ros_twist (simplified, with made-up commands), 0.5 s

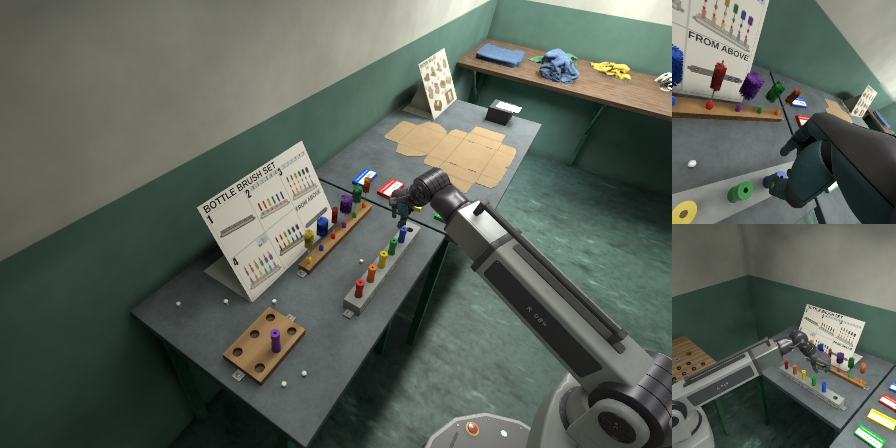R 657 -246 145, -1 0 -100, 74 -68 -1, 14, tips 15 25 122, 15 70 123, 6 36 86, -9 31 79, -18 32 70. Base. Camera 353 583 874, 39 -64 -66, -82 -57 6

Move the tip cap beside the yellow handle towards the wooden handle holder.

twist: {linear: {x: 0.073, y: 0.162, z: -0.121}, angular: {x: -0.01, y: -0.02, z: -0.65}}
gripper: {position: 0.014}
thumb: {thumb_x: 0.000, thumb_y: 0.000, thumb_z: 0.000}
index: {index_x: 0.000, index_y: 0.000, index_z: 0.000}
middle: {middle_x: 0.000, middle_y: 0.000, middle_z: 0.003}
ring: {ring_x: 0.000, ring_y: 0.000, ring_z: 0.000}
little: {little_x: 0.000, little_y: 0.000, little_z: 0.000}
cmd_vel: {linear: {x: 0.000, y: 0.000}, angular: {z: 0.000}}
